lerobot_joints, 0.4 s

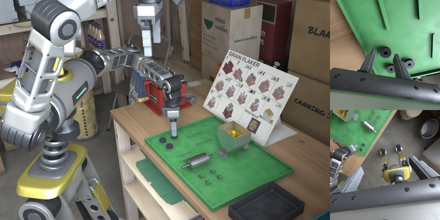R joints 157 -4 -119 61 -19 103 -125, 339 39 506, 0 0 -100, 0 -100 0, 110. L joints 42 75 -60 121 -108 81 53, 339 324 44, 0 0 -100, 16 -99 0, 42. Torso joints 450. Base. Camera 564 -904 817, -18 86 -48, 98 18 -5
{"right_j1.pos": 156.7, "right_j2.pos": -3.9, "right_j3.pos": -118.9, "right_j4.pos": 61.3, "right_j5.pos": -18.9, "right_j6.pos": 102.9, "right_j7.pos": -124.9, "right_grip.pos": 100, "left_j1.pos": 42.2, "left_j2.pos": 75.2, "left_j3.pos": -60.1, "left_j4.pos": 120.6, "left_j5.pos": -108.4, "left_j6.pos": 81.2, "left_j7.pos": 52.6, "left_grip.pos": 38, "t1.pos": 450.5, "forward.pos": 0.0, "left.pos": 0.0, "turn_left.pos": 0.0}

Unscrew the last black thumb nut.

{"right_j1.pos": 156.7, "right_j2.pos": -3.9, "right_j3.pos": -118.9, "right_j4.pos": 61.3, "right_j5.pos": -18.9, "right_j6.pos": 102.9, "right_j7.pos": -124.9, "right_grip.pos": 100, "left_j1.pos": 47.9, "left_j2.pos": 87.0, "left_j3.pos": -54.3, "left_j4.pos": 119.3, "left_j5.pos": -95.0, "left_j6.pos": 85.4, "left_j7.pos": 5.5, "left_grip.pos": 38, "t1.pos": 450.4, "forward.pos": 0.0, "left.pos": 0.0, "turn_left.pos": 0.0}
